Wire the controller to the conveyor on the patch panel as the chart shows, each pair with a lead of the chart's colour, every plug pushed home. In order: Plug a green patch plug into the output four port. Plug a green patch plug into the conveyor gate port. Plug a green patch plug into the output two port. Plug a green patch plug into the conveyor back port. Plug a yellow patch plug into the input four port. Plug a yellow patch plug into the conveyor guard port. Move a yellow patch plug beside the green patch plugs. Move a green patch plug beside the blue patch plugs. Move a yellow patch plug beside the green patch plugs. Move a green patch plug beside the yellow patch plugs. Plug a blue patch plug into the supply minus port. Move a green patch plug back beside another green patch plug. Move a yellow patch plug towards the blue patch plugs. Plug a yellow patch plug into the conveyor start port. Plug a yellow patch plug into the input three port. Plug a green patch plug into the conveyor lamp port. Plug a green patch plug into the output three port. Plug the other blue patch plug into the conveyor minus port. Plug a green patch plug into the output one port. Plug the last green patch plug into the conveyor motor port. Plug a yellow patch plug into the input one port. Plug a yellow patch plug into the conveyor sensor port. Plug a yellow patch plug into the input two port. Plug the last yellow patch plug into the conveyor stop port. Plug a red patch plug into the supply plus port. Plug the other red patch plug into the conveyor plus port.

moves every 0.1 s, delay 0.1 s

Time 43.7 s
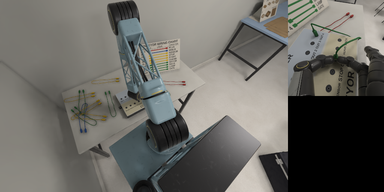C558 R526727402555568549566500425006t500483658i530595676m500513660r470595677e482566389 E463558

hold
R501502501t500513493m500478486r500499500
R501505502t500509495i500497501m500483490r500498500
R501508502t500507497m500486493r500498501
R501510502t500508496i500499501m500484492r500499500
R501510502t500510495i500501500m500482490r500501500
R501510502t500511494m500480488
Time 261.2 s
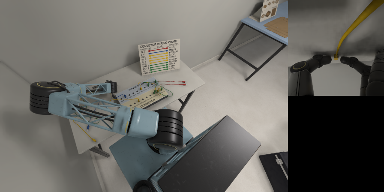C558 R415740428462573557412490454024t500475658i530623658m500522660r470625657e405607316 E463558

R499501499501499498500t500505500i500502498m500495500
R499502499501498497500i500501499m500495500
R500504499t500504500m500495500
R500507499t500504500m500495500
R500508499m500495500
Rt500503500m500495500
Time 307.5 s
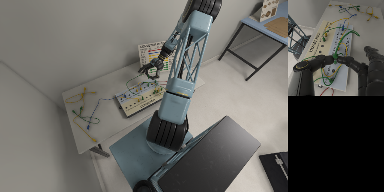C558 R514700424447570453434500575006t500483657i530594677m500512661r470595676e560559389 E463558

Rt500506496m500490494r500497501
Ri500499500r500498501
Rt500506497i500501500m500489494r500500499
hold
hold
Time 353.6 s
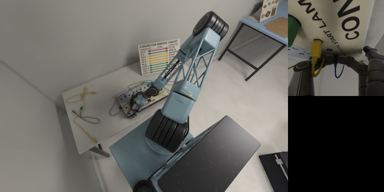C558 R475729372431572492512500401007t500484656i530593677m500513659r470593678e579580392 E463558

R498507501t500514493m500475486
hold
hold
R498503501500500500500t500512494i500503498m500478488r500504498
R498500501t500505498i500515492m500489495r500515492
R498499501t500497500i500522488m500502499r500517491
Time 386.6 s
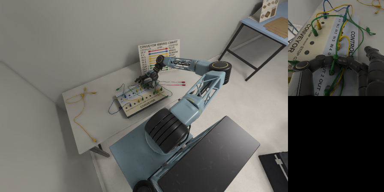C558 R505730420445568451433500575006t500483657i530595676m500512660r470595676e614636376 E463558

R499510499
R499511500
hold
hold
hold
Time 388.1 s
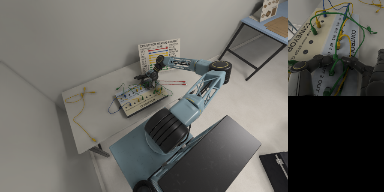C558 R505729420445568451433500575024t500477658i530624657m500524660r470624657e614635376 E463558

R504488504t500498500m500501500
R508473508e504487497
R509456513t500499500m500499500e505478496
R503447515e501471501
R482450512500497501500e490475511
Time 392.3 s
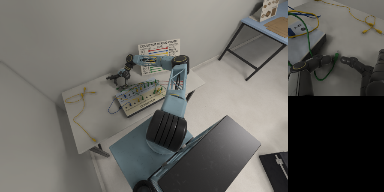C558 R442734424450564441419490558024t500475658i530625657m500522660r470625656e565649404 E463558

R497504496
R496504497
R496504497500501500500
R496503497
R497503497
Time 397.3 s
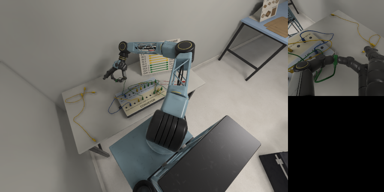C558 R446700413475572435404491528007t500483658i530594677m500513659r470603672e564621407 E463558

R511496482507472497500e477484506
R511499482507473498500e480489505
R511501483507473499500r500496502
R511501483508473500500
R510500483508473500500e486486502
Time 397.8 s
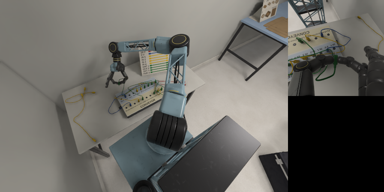C558 R453700404506581441402493480007t500483658i530594677m500513659r470596676e554614409 E463558

R511500482508474501500
R511500482508474502500
R511499483508474503500e497486499
R511499483507474503500e498489499
R511500483506474504500e502489498
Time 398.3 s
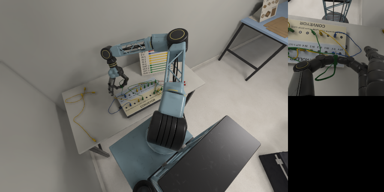C558 R459699395526589461423495437007t500483658i530594677m500513659r470594677e552607409 E463558

R511499483506474505500e502490498
R511499483506474506500e507491497
R511499483505475506500e510493497
R512500483504475507500e512493495
R512500483504475507500e515495495
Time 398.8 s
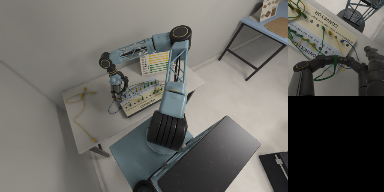C558 R465700387529594484461496408007t500483658i530594677m500513659r470594677e556602407 E463558

R511501483503474507500e516497495
R511502482502474508500e521501495
R512504482501475508500e524504494
R513505481501475508500e526505493
R511510484500480507500
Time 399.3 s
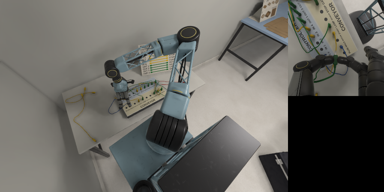C558 R471701378519598499507498400007t500483658i530594677m500513659r470594677e566603405 E463558

R508515488500487505500
R505513493500494502500
Rt500512493m500481489r500499500
Rt500511494i500499500m500484491
R500500500499500500500t500507496i500498500m500489494r500498501
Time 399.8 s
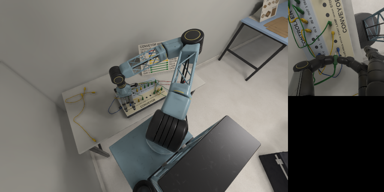C558 R473705375514599502519499402007t500483658i530594677m500513659r470593677e570605404 E463558

Ri500499500m500490495r500499500
Ri500501500r500501500
hold
R503499500500500504500
R507499500499500509500e535510486
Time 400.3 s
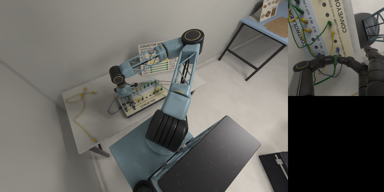C558 R474706374513599501520498402008t500482658i530594677m500513659r470594677e573606403 E463558

R511499500498500514500i500500499m500489494e552506477
R514499501497500518500e561495466
R514499501496500520500t500508496i500501499m500488494r500500499e566488458
R515501500496500522500t500509495m500485492e566490451
R514503500496500522500t500511494m500483490e563494449
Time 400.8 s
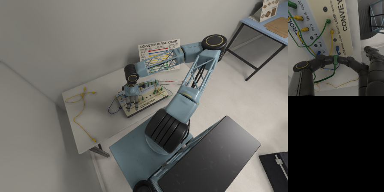C558 R479705375482598496520499402007t500482658i530594676m500513659r470594676e601604386 E463558

R513506500496499524500t500513493m500481489r500501500e559499446
R512510501495499525500t500514492m500479487e553505447
R511517501495500526500m500478486e547516450
R509525502496500525500e541529456
R506530502497500518500e525534473
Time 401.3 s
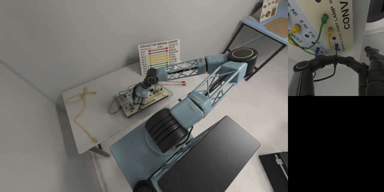C558 R484712375444582488521500402007t500483658i530595676m500513659r470595676e626609362 E463558

R504531502499501509500e512530488
R500521500
R500509500
Rm500479487r500499500
Rt500511494i500498501m500483491r500498501
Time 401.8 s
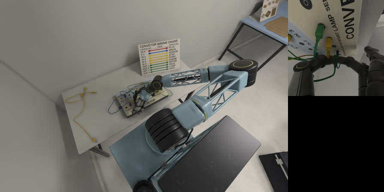C558 R484721375437577488520501402007t500483658i530595676m500513659r470595676e629617359 E463558

Rt500507497i500496502m500489495r500497501
Ri500498501r500499501
hold
R500502501i500502499r500501499
R500503502
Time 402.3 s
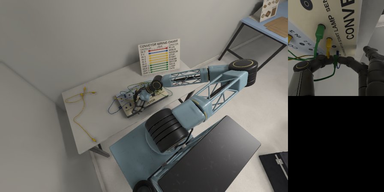C558 R485721376437577488520501402008t500482658i530592677m500513660r470593677e629617359 E463558

R499505503
R499505503
R499505503
R500505503
R500506501
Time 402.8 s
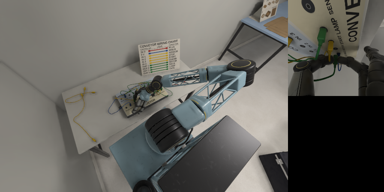C558 R484723377437577488520501402008t500482658i530594676m500513660r470593676e628619361 E463558

R500505500
R500504500
R500503500
R499503500
R499502500
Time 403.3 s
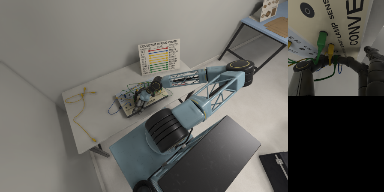C558 R484725377437577488520501402008t500482658i530594676m500513660r470593676e628620361 E463558

R500503500t500508496i500501500m500488494r500501500
R500504500t500510495m500485492
R500500500t500511494m500483491
Rm500482491
Rt500512494
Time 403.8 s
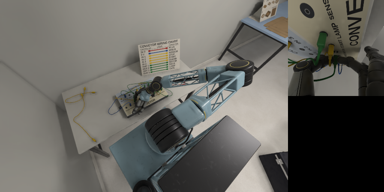C558 R484725377437577488520501402007t500483658i530595676m500513659r470595676e628619361 E463558

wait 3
Rt500512493m500481489
Rt500514492m500478487
Rt500515491m500477486
R501502500
hold
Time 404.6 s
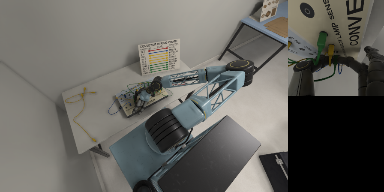C558 R484725377437577488520501402007t500483658i530595676m500513659r470595676e628620361 E463558

R500503500
R500503500
R500503500499500500500
hold
hold
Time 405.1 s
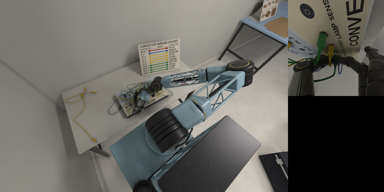C558 R484726377437577488520501402007t500483658i530595676m500513659r470595676e628620361 E463558

hold
R500501500
R500499500
R498499499
R496499498t500514492i500499500m500479487
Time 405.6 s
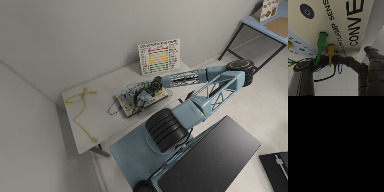C558 R485725377437577488520501402007t500483658i530595676m500513659r470595676e628619361 E463558

R497501499t500511494i500497501m500484491r500498501
R499502500t500507497i500497501m500489495r500497501
R500503500i500499500r500498501
Rt500509495i500501500m500486493r500501500
R500500500t500511494m500484491
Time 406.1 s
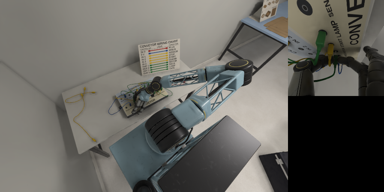C558 R483726377437577488520501402007t500483658i530592677m500513660r470592677e627619362 E463558

R499500500t500512494m500482490
hold
hold
Ri500501499
hold
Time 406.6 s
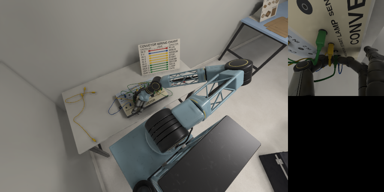C558 R483725377437577488520501402007t500483658i530594677m500513659r470594677e627619363 E463558

Rt500510494i500499500m500484491r500498500
R500501499t500508495i500498501m500487493
R501502499t500509495m500486493
R501503499r500501500
Rt500510495i500501500m500484492
R500503500t500512494m500482490
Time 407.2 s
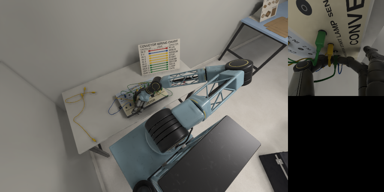C558 R483726377437577488520501402007t500483658i530593677m500513659r470594677e627619362 E463558

Rt500513493m500480489r500501500
Rt500514492i500501499m500478487
Rt500515491m500477486
hold
R500501499
R500500499
R498499499
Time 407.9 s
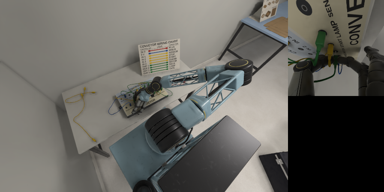C558 R484726377437577488520501402007t500483658i530594676m500513659r470595677e627619362 E463558

R497499499
R497501499t500513493i500499501m500481489r500499500
R499502499t500509495i500497502m500486493r500498501
R500503500t500507497i500497501m500489495
R500503500t500508496i500499500m500488494r500499500
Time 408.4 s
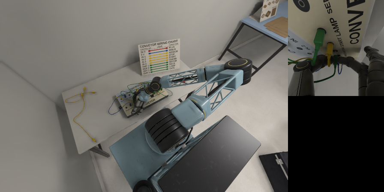C558 R483726376437577488520501402007t500483658i530593677m500513659r470593677e626619363 E463558

R500504500t500510495i500501499m500486492r500500499
R501503500t500511494m500483491r500501499
R502504500t500513493i500502499m500481489r500502499
R502504500t500514492m500479487
R500500500t500515491m500477486
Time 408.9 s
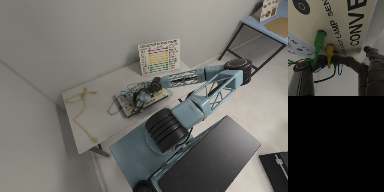C558 R483727377437577488520501402007t500483658i530594676m500513659r470594676e626620363 E463558

hold
R499499499
hold
hold
hold
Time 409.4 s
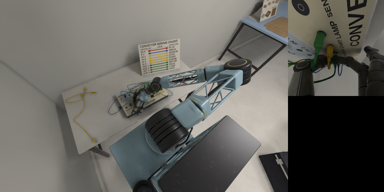C558 R483727376437577488520501402007t500483658i530594676m500512659r470594676e626620363 E463558

R501502500
R502505501
R503508502
R503511502
R502512502
R501511502500500500500
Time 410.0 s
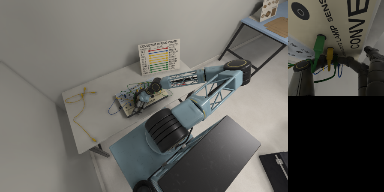C558 R484729377437577487520501402007t500483657i530594676m500513659r470594676e626621363 E463558

hold
hold
hold
R501503501t500513493i500503499m500479488r500504499
R501499501t500505497i500515493m500490494r500514493
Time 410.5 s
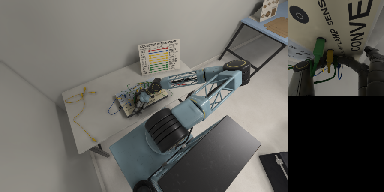C558 R484730377437577488520501402007t500483657i530594676m500513659r470594676e626621364 E463558

R501499501t500497500i500521488m500503499r500523486
Rt500494501i500521487m500507501r500522486
Rt500494501i500516489m500508501r500516489
Rt500495501i500512491m500507501r500510492
Rt500496501m500503501
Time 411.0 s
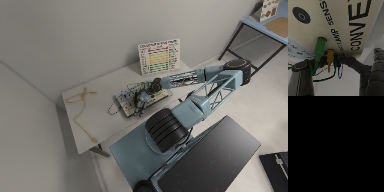C558 R484729377437577488521501402018t500479658i530621661m500520660r470621660e626620363 E463558

Rt500497501
R501498500t500496501r500502498e502502497
R505488502t500496501e507494491
R510474505m500500499r500503497e510483485
R511456510500501499500t500498500e511473481
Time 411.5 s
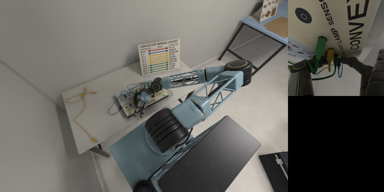C558 R485726378437577488520501402024t500474658i530625657m500522661r470622659e629617360 E463558

R508444514499502499500
R501447520499508497500t500502499m500501500
R494458525500513495500
R489468525501516494500e472436514
R489478520501516493500e466438516
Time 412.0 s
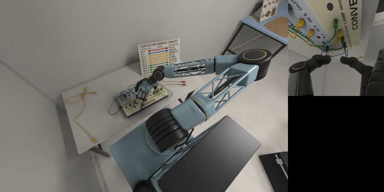C558 R487702388441580496507500400025t500474658i530625657m500522660r470622659e624590359 E463558

R491485515500516493500t500501500e461441516
R491488513500516493500e460447514
R490491510499516492500e463460515
R489493508499516491500e470478517
R488494508498516491500e470486519
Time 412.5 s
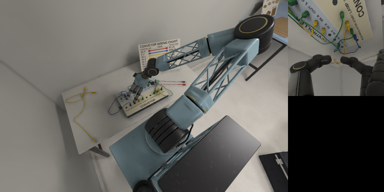C558 R482695395453588510478500403024t500475658i530625657m500522660r470622659e605568367 E463558

R485494507497519489500e461483523
R481494506495522487500e448479528
R477496504493525487500e442481530
R477496502493527488500e442485528
R478498497493528490500
